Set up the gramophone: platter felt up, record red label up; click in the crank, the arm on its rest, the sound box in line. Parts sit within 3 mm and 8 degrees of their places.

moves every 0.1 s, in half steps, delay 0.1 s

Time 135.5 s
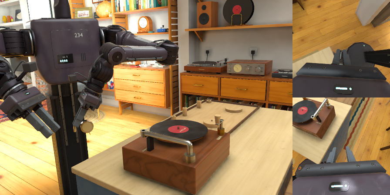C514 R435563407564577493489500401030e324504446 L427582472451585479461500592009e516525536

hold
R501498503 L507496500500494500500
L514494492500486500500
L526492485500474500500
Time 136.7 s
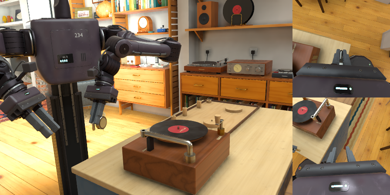C514 R435563407564577493489500401030e323504446 L449576460479585452408500540009e520523541

L550486477501444498500e495456471
L550486477500446500500e493432470
L552486478500446500500e487424468
L551486480502444501500e479418463
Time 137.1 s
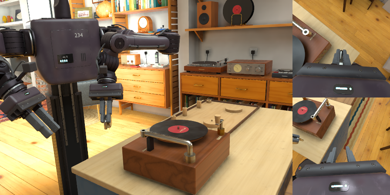C514 R435563407564577493489500401030e323504446 L461574454501586448400500499009e519514536

L551486483502444501500e472422461
L554484482500444500500e467426465
L554484482500444500500e460428466
L552484481500448500500e456434468
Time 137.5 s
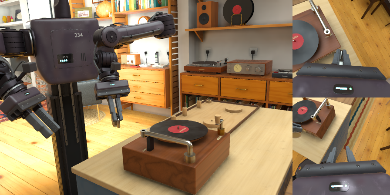C514 R435563407564577493489500401030e323504446 L472571449522586454410500457009e513497528

L548484483500452500500e457448471
L545486486502458501500e462466474
L541488488502464501500e464472478
L531490491500472500500e467474481
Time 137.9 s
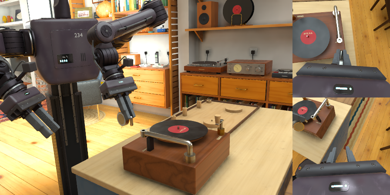C514 R435563407564577493489500401030e323504446 L483568445536587465430500429009e504485522

L522492495498478499500e472478485
L514494497500486500500e477484488
L510496499500492500500e484490492
L506498502500496500500
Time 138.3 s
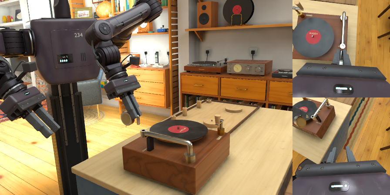C514 R435563407564577493489500401030e323504446 L487567443541587471441500419009e498479519

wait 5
L501498503
hold
hold
L504500498
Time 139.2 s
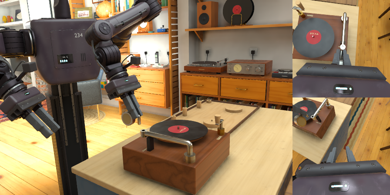C514 R435563407564577493489500401030e323504446 L488567443541587471442500418009e498478519

L510502492
L514506485
L515506484499498502500
L509506489
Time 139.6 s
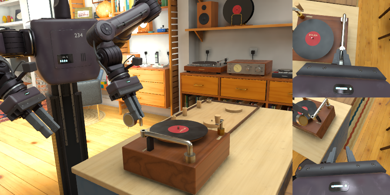C514 R435563407564577493489500401030e323504446 L490567440541587471442500418009e497480518

L504508498
L502510501
L501510503
L501508503
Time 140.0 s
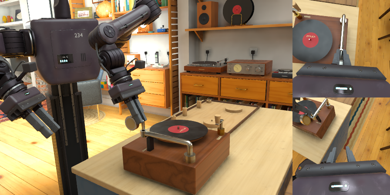C514 R435563407564577493489500401030e323504446 L491570438541587471443500418009e497481518

L501506503
hold
hold
hold
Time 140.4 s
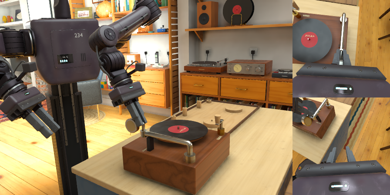C514 R435563407564577493489500401030e323504446 L491571438541587471443500418009e497482517

L500508504
L501518503
L501520503
L501518503
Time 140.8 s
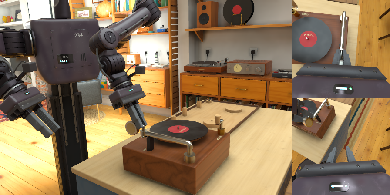C514 R435563407564577493489500401030e323504446 L491573438541587471443500418009e497483517

L501522503
L501526503
L501528503
L501530503
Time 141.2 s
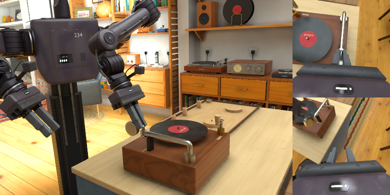C514 R435563407564577493489500401030e324504446 L491574439542586470443499418009e497484516

R503500499
hold
hold
L501522503
L501516503
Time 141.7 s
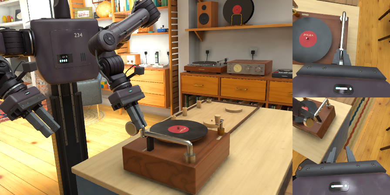C514 R435563407564577493489500401030e324504446 L491574438542586470443499418009e497484516

L501510503
L501506503
L501500503
L501494503
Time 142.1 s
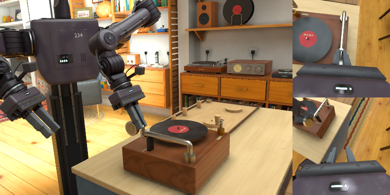C514 R435563407564577493489500401030e324504446 L491574438542586471443500418009e497484516

hold
L501494503
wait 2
L501496503
L501498503498500499521
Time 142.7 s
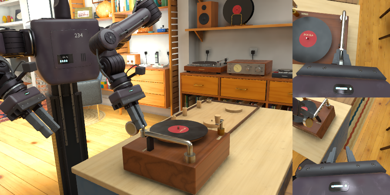C514 R435563407564577493489500401030e323504446 L491574438541587472443500418009e497484517

hold
hold
hold
hold
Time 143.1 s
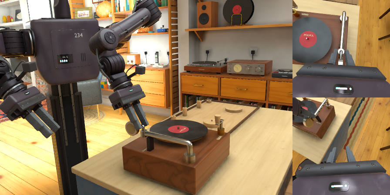C514 R435563407564577493489500401030e323504446 L491574438541586471443500418030e497484517

hold
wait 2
L500492504
L497482505
L493470507
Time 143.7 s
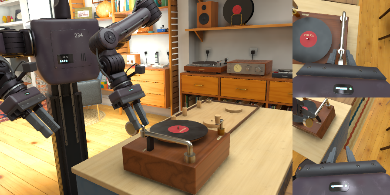C514 R435563407564577493489500401030e323504446 L491573439541586471443500418030e497483517

L491460514
L492450524e496464514
L494448536e496446526
L498452556e504444538
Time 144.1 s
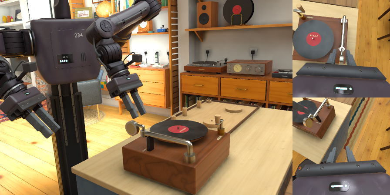C514 R435563407564577493489500401030e323504446 L489563442541586471443500418030e497478519

L500456571e510444549
L503460582e509442557
L504464588e510446563
L504470583502500501500e515464559
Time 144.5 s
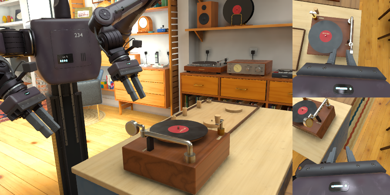C514 R435563407564577493489500401030e323504446 L489554458541586471443499418030e499464531

L504474569e517480551
L502482549e508486536
L501488532e501486522
L501494517e499492509
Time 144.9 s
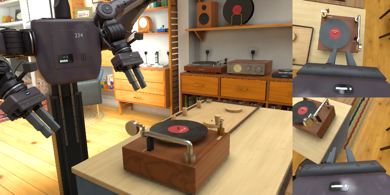C514 R435563407564577493489500401030e323504446 L490549471541587471443499418030e502458543

Le498498499
hold
hold
hold
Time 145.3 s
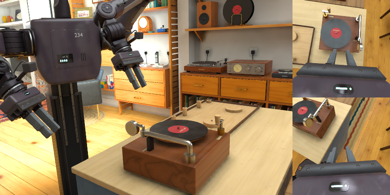C514 R435563407564577493489500401030e323504446 L490549472541587471443500418030e502456544

hold
hold
hold
hold
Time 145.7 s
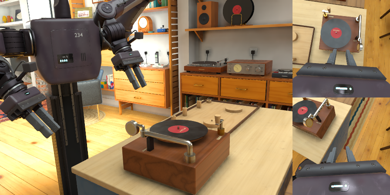C514 R435563407564577493489500401030e323504446 L490549472541587471443500418030e502456544

hold
hold
hold
hold
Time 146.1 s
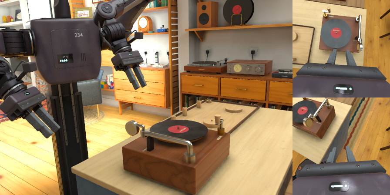C514 R435563407564577493489500401030e323504446 L490549472541587471443500418030e502456544

done
